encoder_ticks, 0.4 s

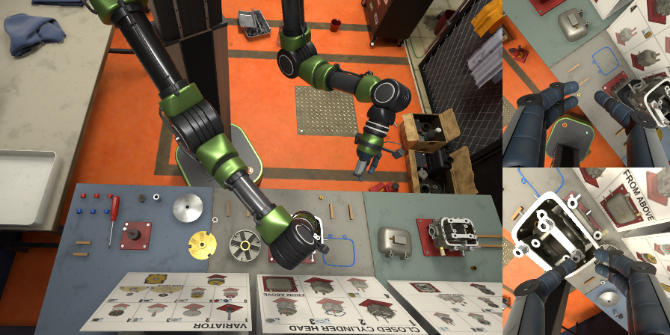R joints -10 46 47 39 -102 80, 679 -47 253, -1 0 -100, 43 -90 0, 25, tips 0 -23 146, 12 19 147, -12 19 147. L joints 9 14 106 42 -89 104, 626 229 313, 37 1 -93, 32 -94 12, 21, tips 0 20 146, 12 -18 146, -12 -18 146. Torso joints 791. Base. Camera 740 -253 1080, -34 23 -91, 48 88 4
1934,2567,2586,2496,882,2963,25,0,-23,146,12,19,147,-12,19,147,2156,2206,3249,2528,1039,3229,21,0,20,146,12,-18,146,-12,-18,146,791,0,0,2048

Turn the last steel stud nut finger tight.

1923,2583,2557,2496,905,2962,19,0,-17,145,12,20,147,-12,19,147,2156,2206,3248,2528,1039,3229,21,0,19,145,12,-19,146,-12,-18,147,791,0,0,2048
